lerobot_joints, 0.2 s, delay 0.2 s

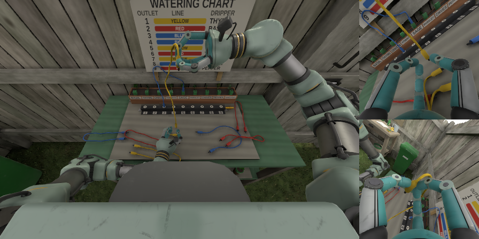R joints 75 40 -53 111 -69 53 -142, 453 9 469, -3 99 -15, 99 4 11, 8, tips 0 -26 132, 4 -1 133, -5 -3 133. L joints 33 29 -93 124 -15 -102 -155, 441 44 88, 96 -19 -21, -20 -98 -5, 17, tips 0 34 146, 8 -5 147, -6 -3 146. Torso joints 429. Base. Head 0 53. Camera 100 -1 636, 60 0 -80, 0 -100 0
{"right_j1.pos": 74.7, "right_j2.pos": 40.2, "right_j3.pos": -53.0, "right_j4.pos": 110.7, "right_j5.pos": -69.3, "right_j6.pos": 52.7, "right_j7.pos": -142.2, "right_grip.pos": 6, "right_thumb_x.pos": 0.0, "right_thumb_y.pos": -26.0, "right_thumb_z.pos": 131.7, "right_index_x.pos": 4.4, "right_index_y.pos": -0.9, "right_index_z.pos": 133.3, "right_middle_x.pos": -5.1, "right_middle_y.pos": -2.6, "right_middle_z.pos": 132.9, "left_j1.pos": 32.7, "left_j2.pos": 29.0, "left_j3.pos": -93.2, "left_j4.pos": 123.7, "left_j5.pos": -15.1, "left_j6.pos": -101.7, "left_j7.pos": -155.5, "left_grip.pos": 12, "left_thumb_x.pos": 0.0, "left_thumb_y.pos": 33.8, "left_thumb_z.pos": 146.3, "left_index_x.pos": 8.1, "left_index_y.pos": -4.6, "left_index_z.pos": 147.3, "left_middle_x.pos": -6.3, "left_middle_y.pos": -3.1, "left_middle_z.pos": 145.8, "t1.pos": 429.0, "forward.pos": 0.0, "left.pos": 0.0, "turn_left.pos": 0.0, "pan.pos": -0.1, "tilt.pos": 52.8}

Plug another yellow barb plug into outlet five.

{"right_j1.pos": 74.6, "right_j2.pos": 40.1, "right_j3.pos": -53.0, "right_j4.pos": 110.6, "right_j5.pos": -69.3, "right_j6.pos": 52.7, "right_j7.pos": -142.4, "right_grip.pos": 15, "right_thumb_x.pos": 0.0, "right_thumb_y.pos": -18.2, "right_thumb_z.pos": 128.5, "right_index_x.pos": -16.6, "right_index_y.pos": -9.8, "right_index_z.pos": 113.3, "right_middle_x.pos": 16.0, "right_middle_y.pos": -9.3, "right_middle_z.pos": 113.9, "left_j1.pos": 36.7, "left_j2.pos": 29.0, "left_j3.pos": -89.9, "left_j4.pos": 124.1, "left_j5.pos": -3.0, "left_j6.pos": -98.9, "left_j7.pos": -156.3, "left_grip.pos": 12, "left_thumb_x.pos": 0.0, "left_thumb_y.pos": 34.5, "left_thumb_z.pos": 145.7, "left_index_x.pos": 7.0, "left_index_y.pos": -4.7, "left_index_z.pos": 146.7, "left_middle_x.pos": -5.6, "left_middle_y.pos": -3.2, "left_middle_z.pos": 145.5, "t1.pos": 429.5, "forward.pos": 0.0, "left.pos": 0.1, "turn_left.pos": 0.0, "pan.pos": 0.0, "tilt.pos": 52.7}
